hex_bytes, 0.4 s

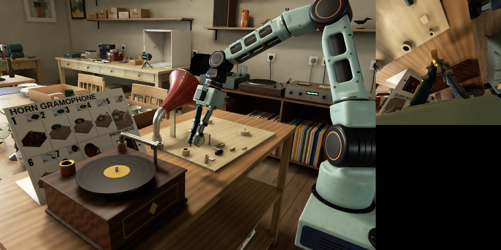R 31 362 894, -32 92 -24, 58 -2 -81, 13. Base. Camera 1291, 1 33 94, 100 -2 0

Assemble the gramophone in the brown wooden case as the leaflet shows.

45883B89A938851B79FFF800800800
